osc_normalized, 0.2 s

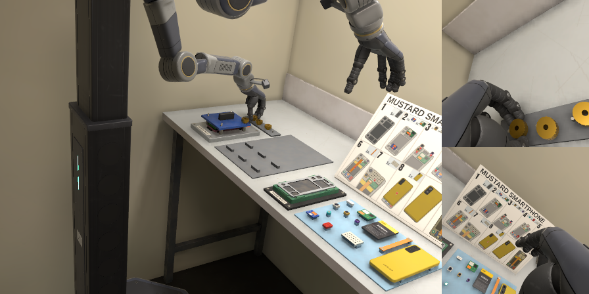R 355 -416 381, 0 0 -100, 100 0 0, 96, tips 15 -12 123, 21 106 124, 4 106 125, -13 107 122, -28 104 102. L 576 266 18, -1 0 -100, -95 -32 1, 20, tips 15 -30 124, 24 -65 125, 6 -65 124, -10 -40 65, -21 -39 58. Base. Camera -490 -1119 679, 51 75 -42, 85 -51 10

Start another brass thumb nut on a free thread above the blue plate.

[0.000, 0.000, 0.000, 0.000, 0.000, 0.000, -1.00, 0.000, 0.000, 0.000, 0.000, 0.000, 0.000, 0.000, 0.000, 0.000, 0.000, 0.000, 0.000, 0.000, 0.000, 0.000, 0.000, 0.000, 0.000, 0.000, 0.000, 0.000, 0.92, 0.003, -0.020, -0.007, 0.000, 0.013, -0.004, 0.001, 0.011, -0.003, 0.000, 0.000, -0.010, 0.002, 0.000, -0.009, 0.000, 0.000, 0.000]
